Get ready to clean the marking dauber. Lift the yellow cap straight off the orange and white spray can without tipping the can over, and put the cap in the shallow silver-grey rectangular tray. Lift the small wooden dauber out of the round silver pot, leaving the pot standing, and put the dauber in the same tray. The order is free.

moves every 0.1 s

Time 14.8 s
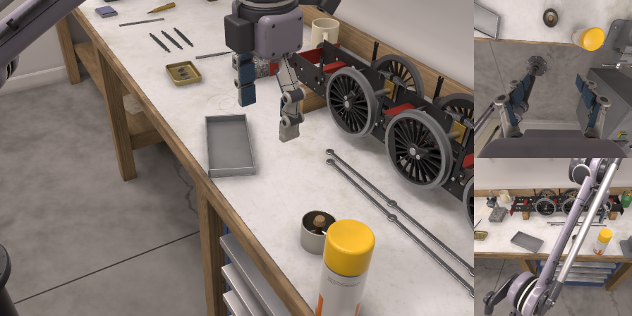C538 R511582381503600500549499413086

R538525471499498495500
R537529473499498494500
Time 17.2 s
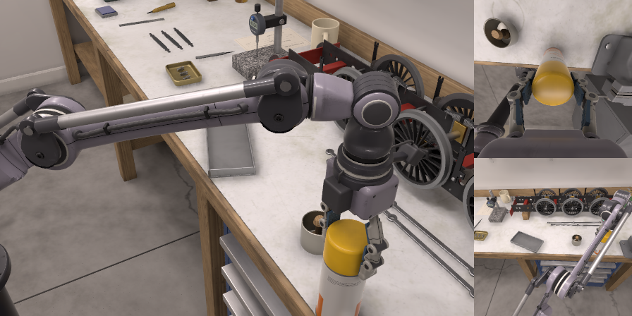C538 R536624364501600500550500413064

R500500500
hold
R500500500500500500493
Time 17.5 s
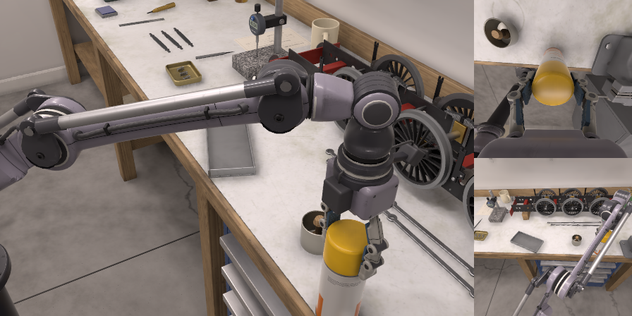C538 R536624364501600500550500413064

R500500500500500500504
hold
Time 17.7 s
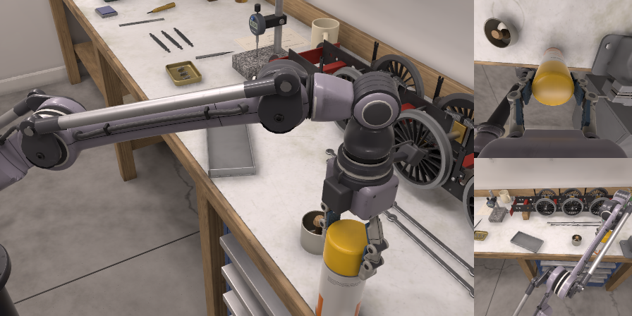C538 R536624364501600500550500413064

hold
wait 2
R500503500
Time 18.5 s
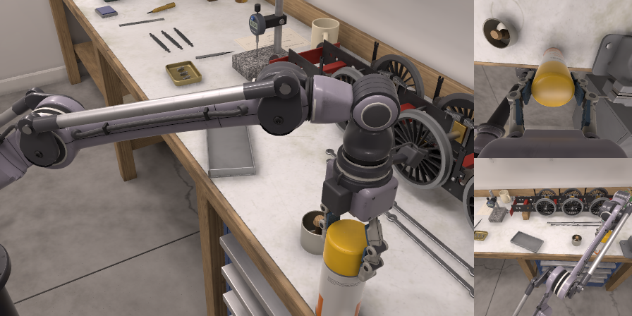C538 R536625364501600500550500413064

R501509500
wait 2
R501510500500500500490
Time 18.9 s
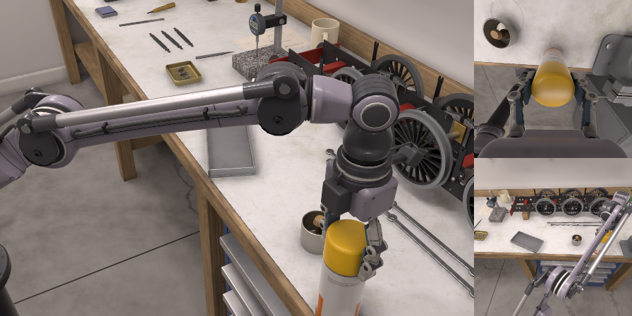C538 R536625364501600500550500413064

hold
R501506500
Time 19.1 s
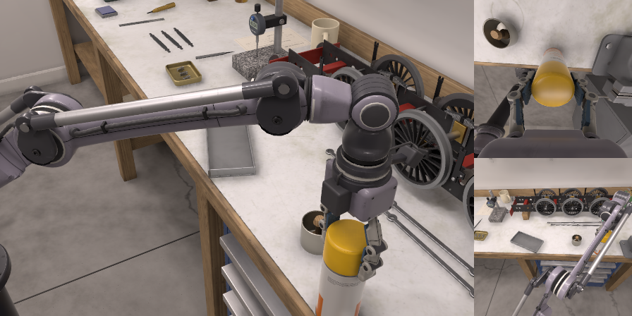C538 R536625364501600500550500413064

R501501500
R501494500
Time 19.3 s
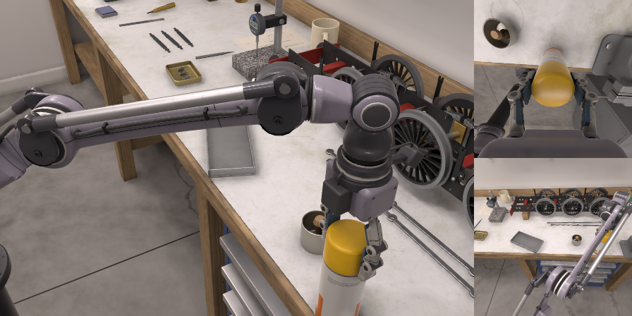C538 R536625364501600500550500413064

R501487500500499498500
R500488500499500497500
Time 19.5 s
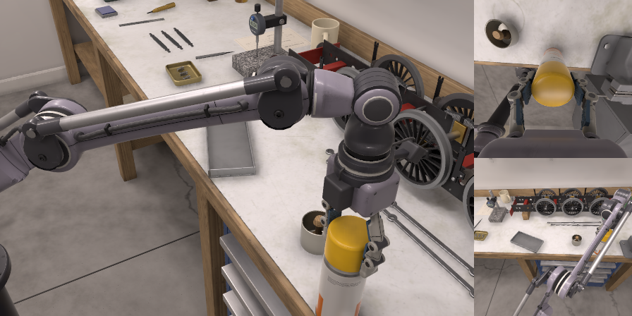C538 R536622364502600500550499414064

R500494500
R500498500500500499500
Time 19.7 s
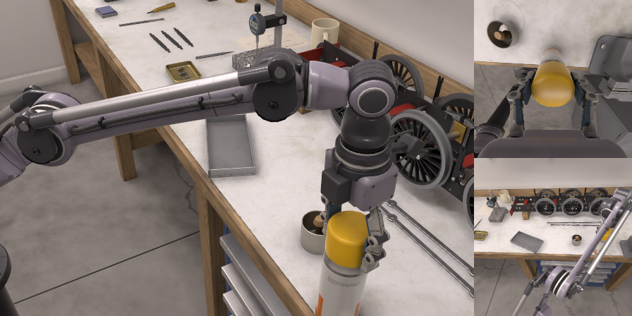C538 R536621364503600499550498413065

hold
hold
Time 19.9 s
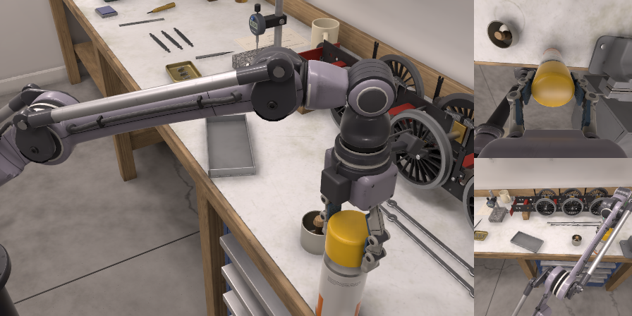C538 R536621364504600499550498413065

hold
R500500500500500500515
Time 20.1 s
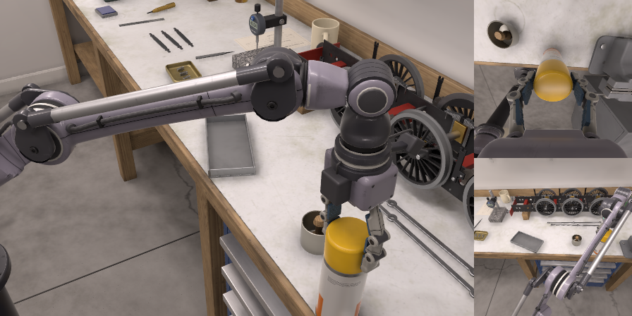C538 R536621364504600500550498413065

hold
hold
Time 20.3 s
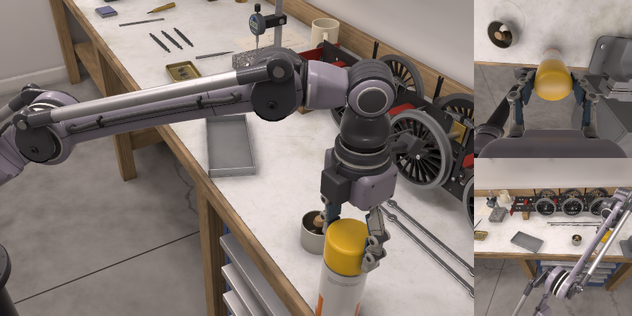C538 R536621364504600500550498413065

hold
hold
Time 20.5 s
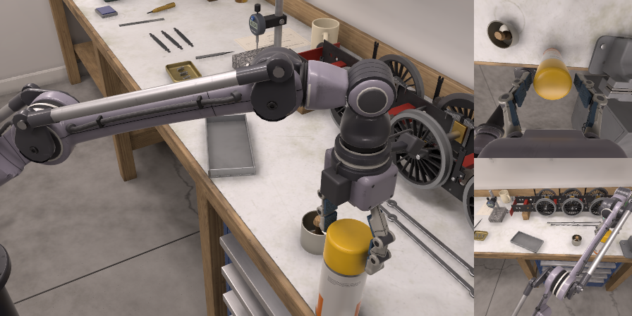C538 R536621364504600500550498413080

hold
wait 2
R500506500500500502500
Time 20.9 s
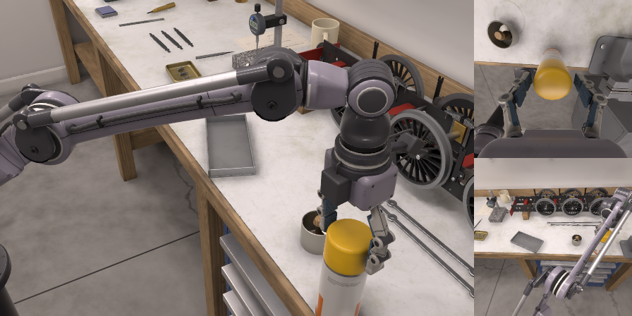C538 R536621364504600500550498413080

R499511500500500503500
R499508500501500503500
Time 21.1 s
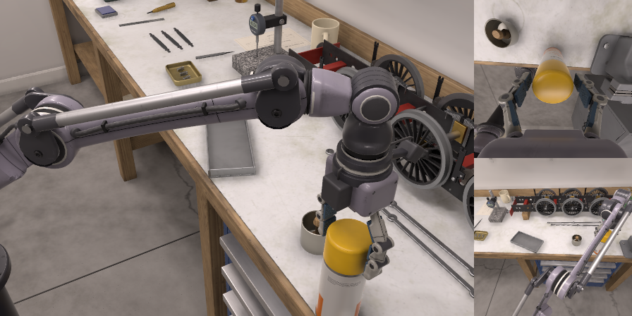C538 R536624364501600500550499413080

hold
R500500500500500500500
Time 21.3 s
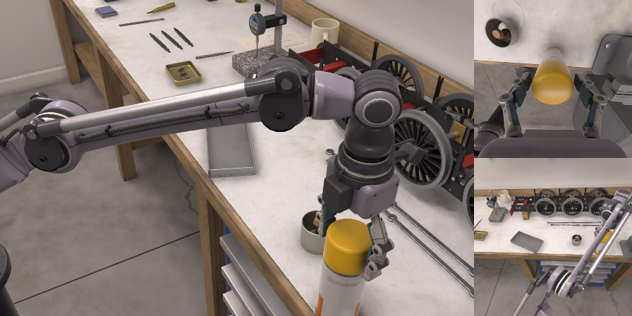C538 R536624364500600500550500413080

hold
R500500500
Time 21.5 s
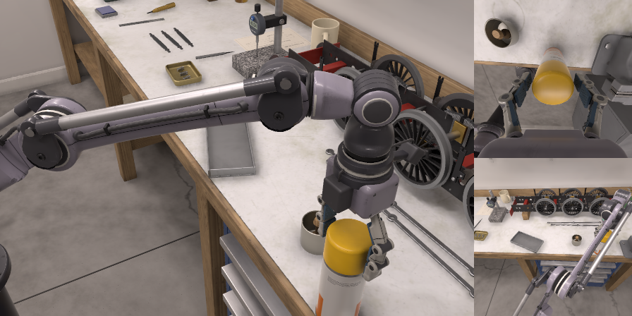C538 R536624364501600500550500413080

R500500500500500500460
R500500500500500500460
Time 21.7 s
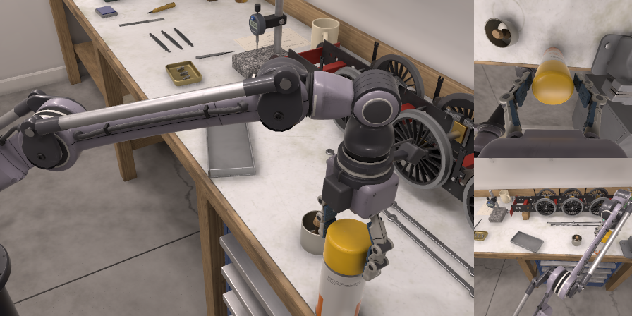C538 R536624364501600500550500413071

R500500500500500500460
R500500500500500500460
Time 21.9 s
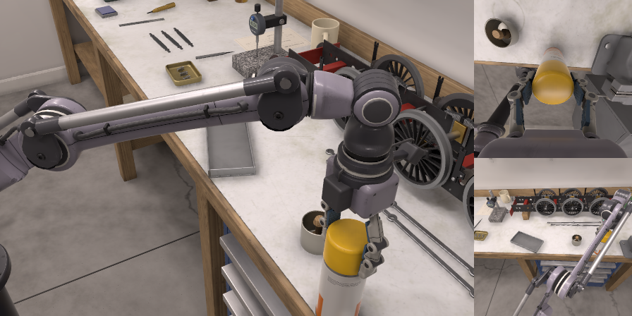C538 R536624364501600500550500413064

R500500500500500500490
R500496500500500499490
R500492500500500498490
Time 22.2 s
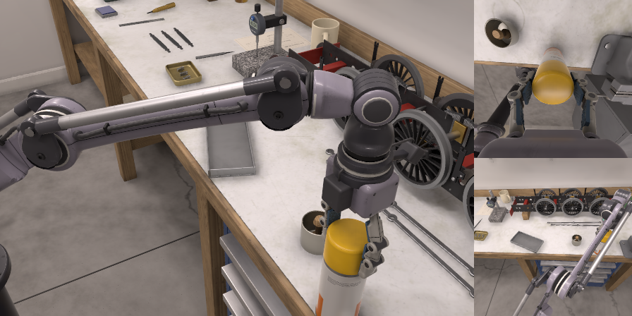C538 R536623364501600500550499413064

R500490500499500498500
R501491499499500498500
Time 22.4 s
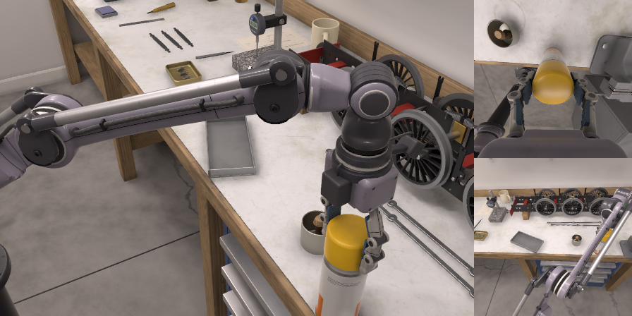C538 R536621364503600500550498413064

R501494500
R500498500
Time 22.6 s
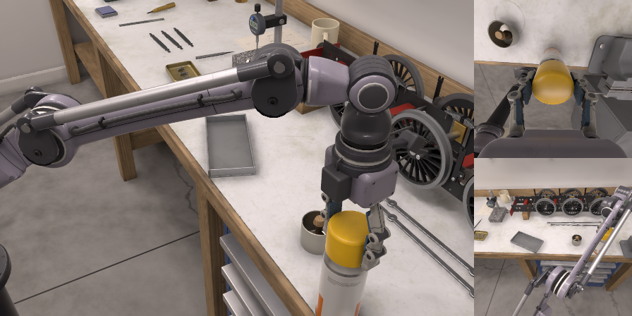C538 R536619363504600499550497413064

hold
hold
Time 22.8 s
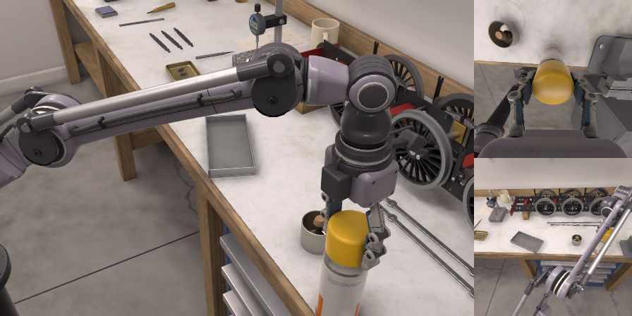C538 R536619363504600499550497413064

R500490500500500497500
R500481501500500495500
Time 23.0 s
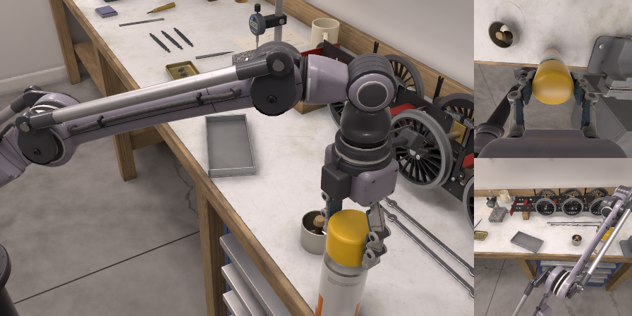C538 R536618364505600499550497413064

R497480509
R492485520500500500500
